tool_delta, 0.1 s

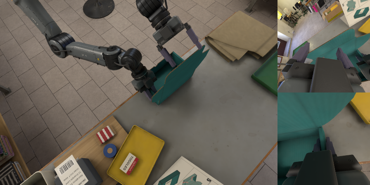R 25 696 285, 42 78 -47, -75 0 -66, 19. L 130 468 345, 57 47 -67, -75 62 -21, 94. Base. Camera 722, -6 91 41, 100 6 0

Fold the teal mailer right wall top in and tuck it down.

R491499505499502501500 L492507514500500500500 B500500500
